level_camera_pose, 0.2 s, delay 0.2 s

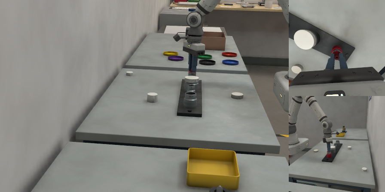R 227 455 1868, -1 100 0, -44 -1 90, 14. Base. Camera 539, 1 30 95, 100 -2 0
R557614717499600500456499590014 B500500500

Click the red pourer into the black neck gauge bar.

R557613717499600500456499590025
